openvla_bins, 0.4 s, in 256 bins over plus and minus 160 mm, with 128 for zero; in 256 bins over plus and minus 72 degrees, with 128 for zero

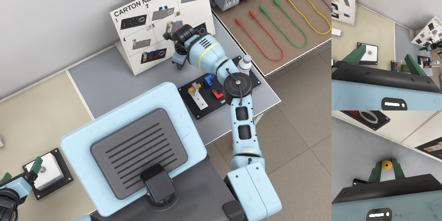R 69 -204 1506, -1 38 93, 43 -84 34, 32. L -436 179 1054, -3 -47 88, 87 -44 -20, 110. Base. Camera 1331, 0 -38 -93

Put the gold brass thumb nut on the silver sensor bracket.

129 126 123 128 128 128 0 128 128 128 128 128 128 255 128 128 128
